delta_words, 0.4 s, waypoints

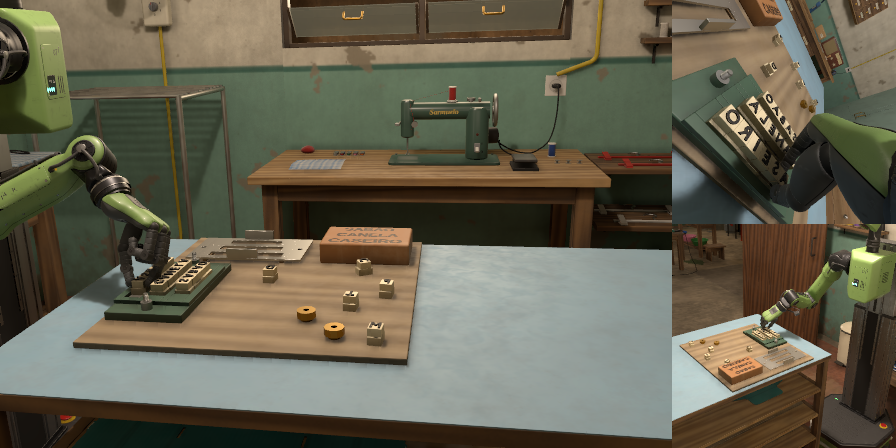R -323 359 975, -7 89 -45, 98 -2 -20, 9, tips 15 29 124, 15 61 126, 6 44 70, -10 40 62. Base. Camera 407, -1 27 96, 100 3 0

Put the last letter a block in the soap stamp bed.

R up 9 tipnear 1 open 5t500498500i500504500m500500500r500500500 B500500500
